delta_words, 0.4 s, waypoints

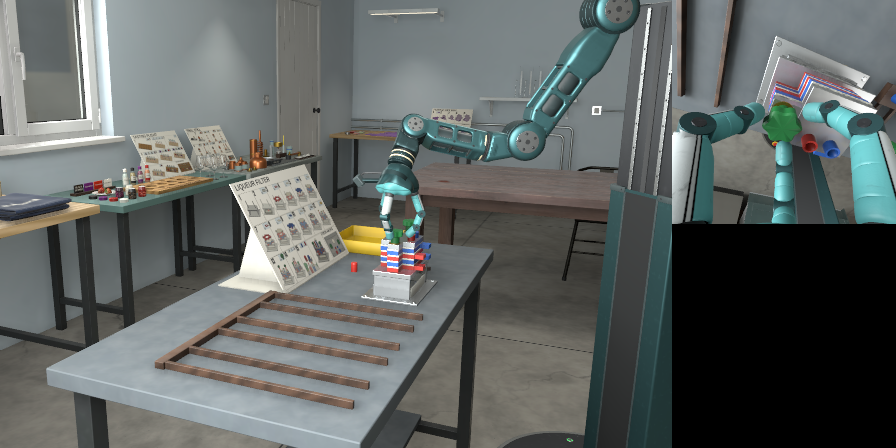R 147 349 1475, 0 100 1, 53 -1 85, 44, tips 0 -31 152, 26 15 152, -26 15 152. Base. Camera 1316, 0 22 98, 100 -1 0

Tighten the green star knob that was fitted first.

R left 1 up 1 near 1 tipnear 1 ccw 43 open 1t500500500i500500500m499500500 B500500500
